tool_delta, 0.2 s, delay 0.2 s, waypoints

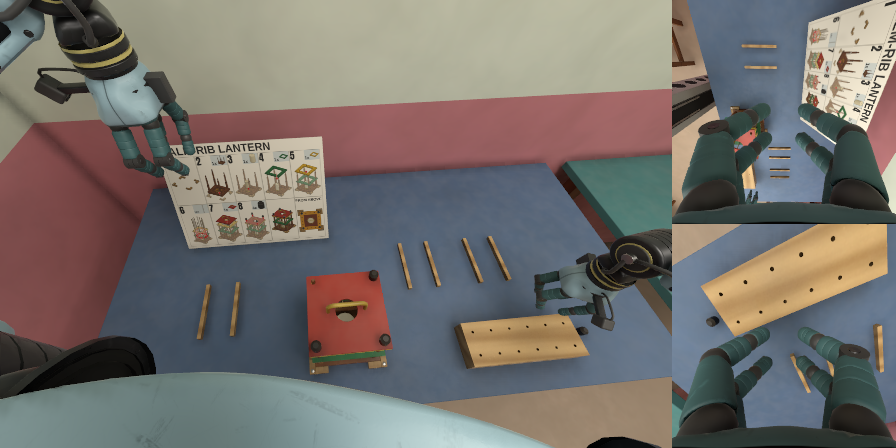R 473 584 184, -1 100 -1, -96 -1 29, 28, tips 19 -22 131, 19 22 131, -19 22 131, -19 -22 131. L -248 285 307, 0 100 0, -9 0 100, 28, tips 19 22 131, 19 -22 131, -19 -22 131, -19 21 131. Base. Camera 720, 0 84 55, 100 0 0

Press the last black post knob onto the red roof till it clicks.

R487412531501500540501t500499500i500500500m500499500r500500500 L500500500499500501501t500500500i500499500m500500500r500499500 B500500500
